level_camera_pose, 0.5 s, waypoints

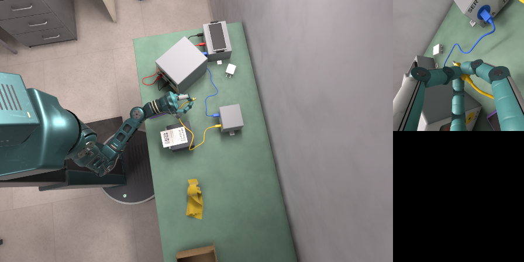R -30 1130 369, 80 52 30, -48 85 -20, 2, tips 0 -3 147, 11 6 151, -11 6 150. Base. Camera 1253, 0 98 19, 100 0 0
R493782342580552530452585480002t500500500i500500500m500500500 B500500500

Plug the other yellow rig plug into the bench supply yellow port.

R472795345567561543450579466014t500503498i466488474m534488474
